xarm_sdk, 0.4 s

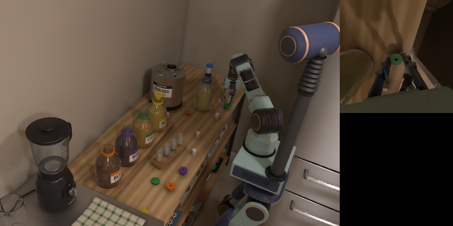R 359 -571 44, 0 1 -100, -87 -50 -1, 40. Base. Camera -106 1317 1219, 34 -75 -56, -88 -47 9
arm.set_servo_cartesian([359.1, -571.0, 43.8, -179.4, 0.5, -60.3])
arm.set_gripper_position(243)
base.move(0.0, 0.0, 0.0)

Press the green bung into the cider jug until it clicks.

arm.set_servo_cartesian([377.0, -510.9, 89.8, -179.3, 0.1, -54.1])
arm.set_gripper_position(195)
base.move(-0.1, 0.1, 0.0)
